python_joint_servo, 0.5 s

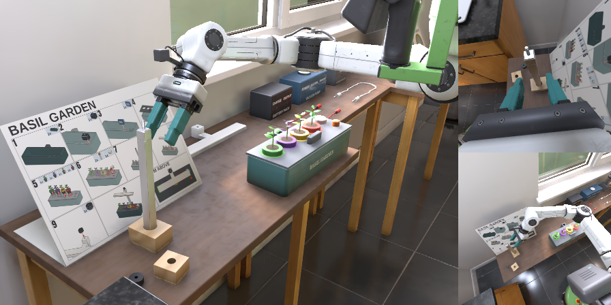R joints 33 84 -82 89 -76 57 -30, 856 261 236, 13 70 -71, 98 -18 0, 46. Torso joints 347. Base. Camera 423 976 604, 33 -83 -44, -93 -38 2
arm.servo_j([0.583, 1.464, -1.438, 1.553, -1.319, 0.992, -0.519])
arm.gripper.move(0.046)
torso.move(0.347)
base.move(0.000, 0.000, 0.000)

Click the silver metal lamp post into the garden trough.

arm.servo_j([0.549, 1.446, -1.459, 1.533, -1.345, 0.961, -0.512])
